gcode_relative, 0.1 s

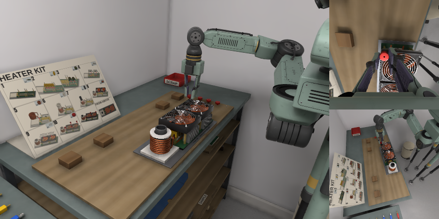R 645 -170 131, 0 0 -100, -99 -11 0, 22. Base. Camera 183 724 514, 50 -75 -42, -82 -57 4

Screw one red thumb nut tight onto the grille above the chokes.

G91 G1 X-0.1 Y-0.5 Z-0.1 A0.0 B0.0 C-12.8 S13.2
